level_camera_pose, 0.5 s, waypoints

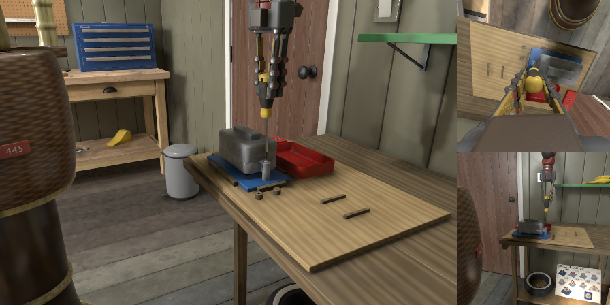R 88 120 754, 0 100 0, -67 0 74, 31. Base. Camera 377, 0 34 94, 100 0 0
R522530439500600500433500574031 B500500500

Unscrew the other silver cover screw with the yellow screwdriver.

R522533439500600500433500574021
